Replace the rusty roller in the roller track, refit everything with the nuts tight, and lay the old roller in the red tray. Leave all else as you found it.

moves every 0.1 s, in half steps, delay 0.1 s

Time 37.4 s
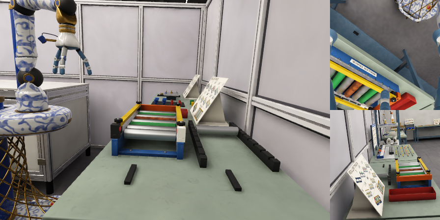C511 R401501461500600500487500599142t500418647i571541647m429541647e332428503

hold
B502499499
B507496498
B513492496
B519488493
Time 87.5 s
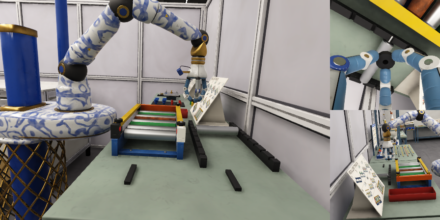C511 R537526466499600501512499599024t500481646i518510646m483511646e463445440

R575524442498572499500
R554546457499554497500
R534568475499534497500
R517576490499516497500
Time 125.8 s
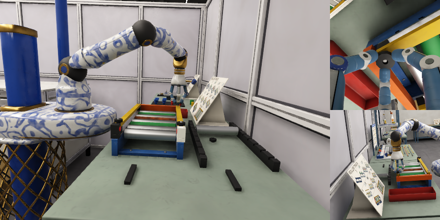C511 R521538523500600500410500456024t500479645i518509645m484509645e478462455

R498474499
R501470496500502500500
R505462487500514500500e493488491
R510456474500528500500
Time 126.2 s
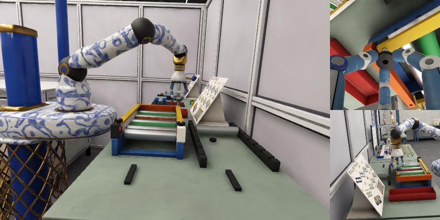C511 R521533522500600500410500457024t500480645i518510646m484509646e477460455

R517470453500552500500
R524490434499572502500
R529498428501580503500
R530500426500584500500e483488467
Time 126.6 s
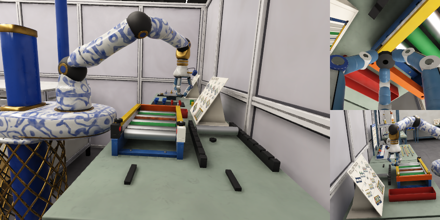C511 R524527513500600500400500492024t500480645i518510646m484509646e474455450

R528500425500582500500
R528500425500582500500
R528500425499582502500
R527500427499580502500
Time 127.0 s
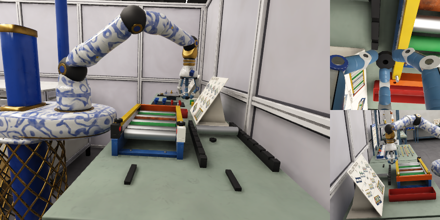C511 R531527496500600500416500554024t500480645i518510646m484509646e470452443

R527500427500582500500
R528500425498584499500e492496484
R528498425498582499500
R527500427500580500500
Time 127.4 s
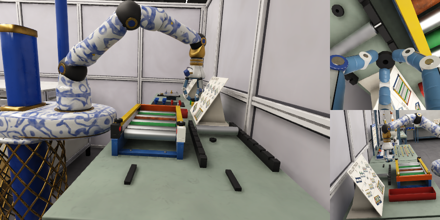C511 R537527480500600500464500593024t500480645i518510646m484509646e467451440

R527500427500582500500
R528500425500584500500
R529500428500580500500
R530500426500582500500e507518492
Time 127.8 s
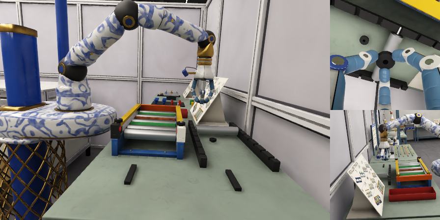C511 R543527463500600500526500597024t500480645i518510646m484509646e467451438

R527500427500582500500e511522489
R527502427500580500500e513522494
R527512429500578500500
R526526435498572499500
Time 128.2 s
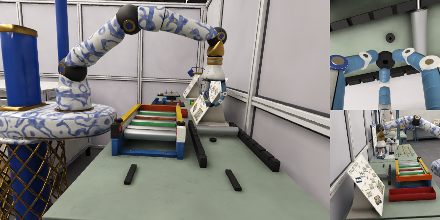C511 R549527447500600501578500563024t500480645i518510646m484509646e469455436

R518550451498554499500
R509568471498530499500
R504574489500512500500
R503576499
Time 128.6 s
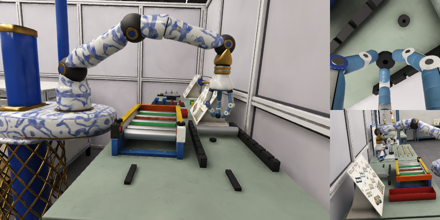C511 R553537436500600500596500526024t500480645i518510646m484509646e473462435

R499574502499500497500
R500572500
R500566500
R499558502500500500500e508530490
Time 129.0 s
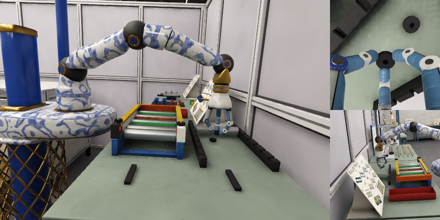C511 R553554436500600500597500525024t500480645i518510646m484509646e475469434

R500540500t500506497i489495495m510497496
R500524500t500505498i490496496m508498497
R500516500i491497496
R500514500t500504498
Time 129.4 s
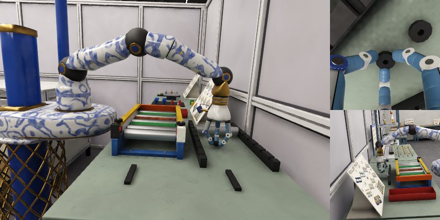C511 R554564436500600500597500525024t500480645i518511646m483509646e477474433

R500510500i491496496
hold
Rt500505498i490495496m510497496
Rt500506498i489494495m511496495
Rt500505498i491495496m509497496
Rt500502499i497499499m503499499
Rt500499500i500501500m499500500
R500502500502498501500t500498500i501501500m499501500
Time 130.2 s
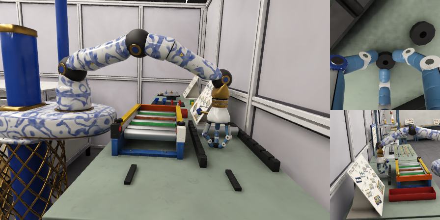C511 R554566436500600500597500525025t500479645i518511646m483509646e477475433

Rt500498500i502501500m498501500
Rt500497500i502501500m498502500
R498498499t500497500i503502500m497502500
R498486499m496503500
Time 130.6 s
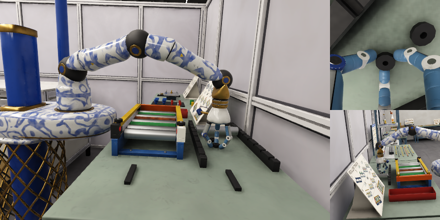C511 R554566436500600501597500526030t500476645i520512646m481510646e477475432

R500468500t500498501i503501500m496503500
R500446500t500498501
R500426500i502501501m498502501
R498408499t500498501
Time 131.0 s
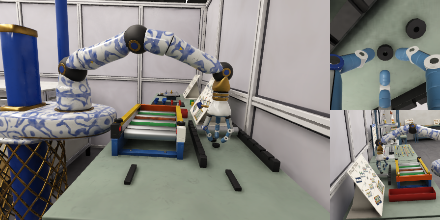C511 R553557436500600500597500526037t500474646i523513646m477513646e476471433

R498398499
R496394499499510502500
R491400496499526502500
R480430490500550500500
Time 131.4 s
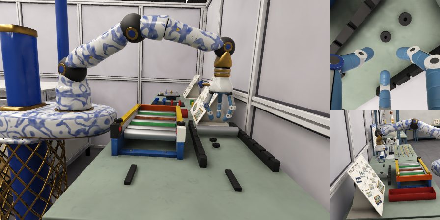C511 R553535436500600500598500520040t500472647i524514647m476514647e473462435

R472468484500570500500e473464491
R470490484501580503500
R469498485502582501500
R469498485502582501500
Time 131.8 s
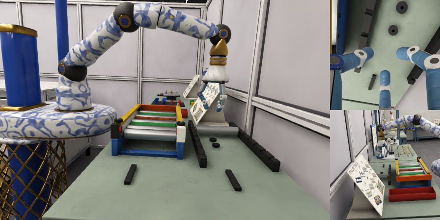C511 R547528433500600500594500467040t500472647i524514647m476514647e467453435

R467498485502580501500
R467500485499582502500
R467500485499582502500
R469500485502580501500e480476503
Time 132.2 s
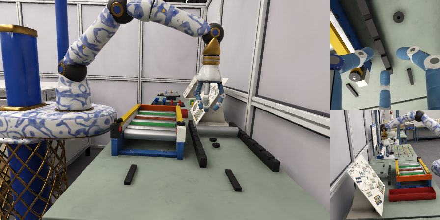C511 R540528429500600499556499417040t500472647i524514647m476514647e461446436

R470500484502582501500e480478503
R468498483500582500500e479476509
R469498485500580500500
R467500485499582502500
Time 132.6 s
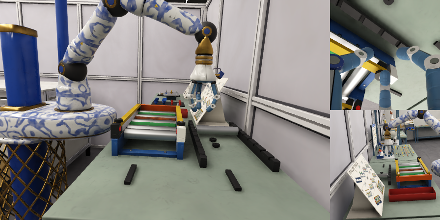C511 R533528426501600500497500400040t500472647i524514647m476514647e457440437

R468500483501582503500
R470500484500582500500
R470500484500580500500
R467498485500582500500
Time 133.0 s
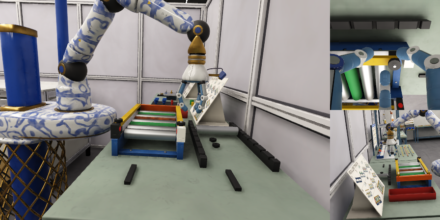C511 R526528422500600500439500421040t500472647i524514647m476514647e453436441

R467500485499582502500
R469502485501580503500e486488507
R474506485502574501500e488492504
R477520487500558500500e497496503
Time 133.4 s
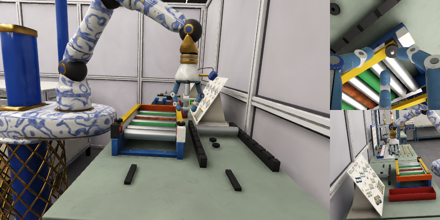C511 R519528419500600500404500472040t500472647i524514647m476514647e450432444

R485532494499536502500
R494522498499518502500
R498508499
hold
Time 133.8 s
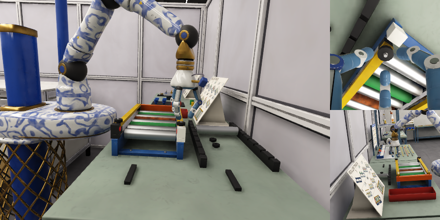C511 R516533417500600500400500496040t500472647i524514647m476514647e450432444

hold
R500514500
R497526501
R499526502
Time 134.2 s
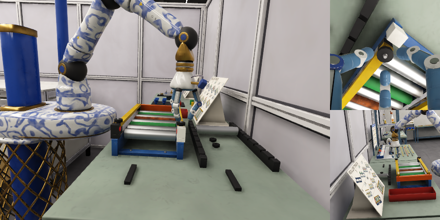C511 R516535417499600500400499496040t500472647i524514647m476514647e450432444

R499518502
R500508500
hold
hold
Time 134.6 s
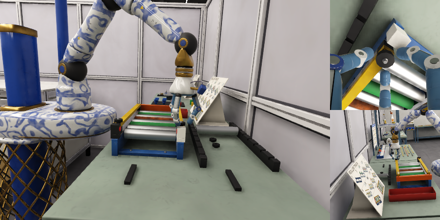C511 R516538418499600500400499495040t500472647i524514647m476514647e452434444

R500500500t500503500i497498500m503498500
R500500500500498500500t500505500i495497500m505497500
Rt500505500
R500500500501498498500t500505500i495497500m505497500
R500500500501496498500t500503499i496498498m504498498
R498500499500488500500t500508497i490494495m510494495
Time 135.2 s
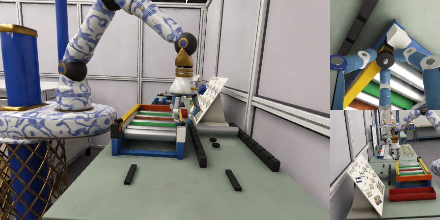C511 R516538418500600500400500494029t500477647i519512647m480512647e451434443

R500500500500450500500t500513494i484490491m516490491
R500498500500406500500t500511495i487492493m514492493
R500498500500386500500i487491493m515493493
R500500500500382500500t500509496i489492494m514495494e487504469
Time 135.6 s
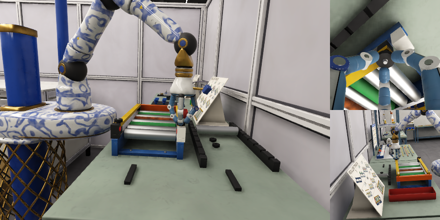C511 R516538418500600500409500458022t500481645i516510645m482509645e451434441

R500500500498382499500t500504499i494495497m508499497
R501502498500384500500t500501500i496496498m506500498
R500506500500384500500t500500501i497498499m504499499
R500506500500382500500i496498498m505499498e487510467
